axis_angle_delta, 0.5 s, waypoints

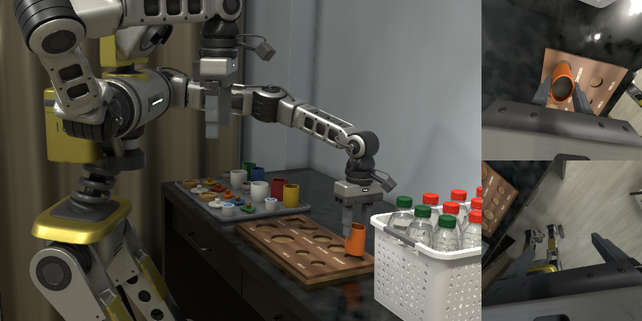R 304 -265 391, 0 0 -100, 0 -100 0, 110. L 579 67 92, 0 0 -100, -83 -56 0, 39. Base. Camera 485 -1259 576, -14 96 -24, 99 14 2

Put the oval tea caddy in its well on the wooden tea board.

right position: 0.0 0.0 0.0
left position: 0.2 -0.2 -0.3; rotation: 0.00 0.00 -1.00 0.5; gripper: 3.6
base: 0.0 0.0 0.0
